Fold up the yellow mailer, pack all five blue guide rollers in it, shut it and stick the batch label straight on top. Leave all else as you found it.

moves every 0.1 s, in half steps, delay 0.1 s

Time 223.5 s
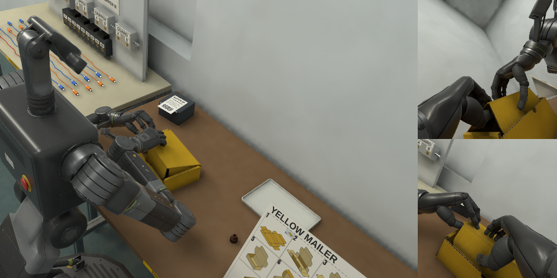C541 R474762541520587544558453567046t516515624i521576625m504577625r487574621l473574609e502748444 L470759553581534452462593503001t513471624i520454624m503456624r487453622l473451609e371764526

Rm500499500 L497492500t500501499i500498500m500498500r500497500l500497500
Ri500501500 L497490503t500500499i500498500m501497500r500496500l500497500
Rt499501500 L496490507t501502499i500494500m501493500r500494500l500495500
L491492519t502505500i500482502m500482501r500485500l499487500
L483494531i500485501m500485501r500487500l499484500
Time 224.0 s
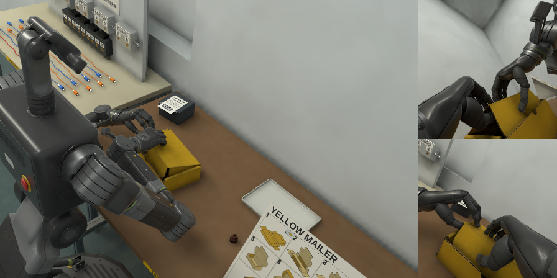C541 R474762541520587545558453566048t516515624i521577626m504578626r487574621l473574609e502748444 L469758554581535452462593504012t513478624i520451624m504451624r487449622l473447609e371764526

L474496544t502501501i500488501m500488501l500489500
L466498553r500495500l500494500
R491502492490504505500 L464496559t501497500
R481502486479506508500 L467492559t500496500
R480502480472508513500t499501500e486500528 L478490540t500495500r500499500
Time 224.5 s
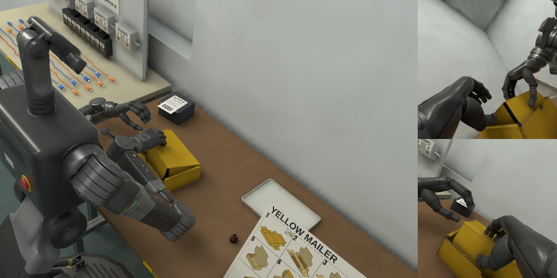C541 R473762540519589542559455567049t516514624i521578626m504578626r487574621l473574609e501748445 L462757566581535452463593504031t515481624i521434625m504434625r487434622l472432610e369762533

R490506475472508513500t500499500i500502500m500500499r500506500l500507500e491498522 Lt499495500
R501498499500500500500 Lt500495500
Rl500506500
R503496503 Lt500498500m500499500
Rl500501500
